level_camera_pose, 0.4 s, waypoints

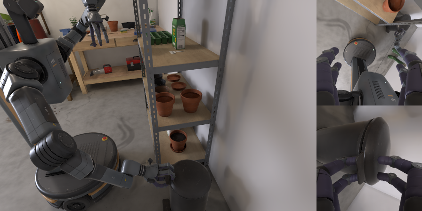R 24 883 565, 87 50 5, 49 -87 3, 37, tips 22 -28 156, 22 28 156, -22 28 156, -22 -28 156. L -390 210 1104, 9 97 -24, 54 -25 -80, 151, tips 22 88 176, 22 -88 176, -22 -88 176, -22 88 176. Camera 1249, -3 55 84, 100 6 0
R506721391587550505549413503037t500500500i500500500m500500500r500500500 L402553526509597476554475420151t500500500i500500500m500500500r500500500

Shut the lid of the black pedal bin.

R506723391587550505550413503036m500500499
